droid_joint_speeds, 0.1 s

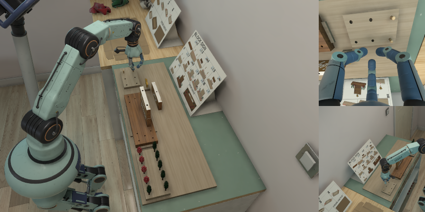R joints -44 34 71 -8 68 -8, 423 404 118, 0 -1 -100, 58 81 -1, 22, tips 0 -19 147, 16 9 146, -16 10 147. Torso joints 227. Base. Camera 257 -720 1033, 18 64 -74, 97 -25 2

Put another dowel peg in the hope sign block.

[-0.18, 0.50, -0.52, -0.05, 0.07, -0.07, 0.85, 0.000, 0.000, 0.000, 0.000, 0.000, 0.000, 0.000, 0.000, 0.000, 0.000, 0.000, 0.000, 0.00]
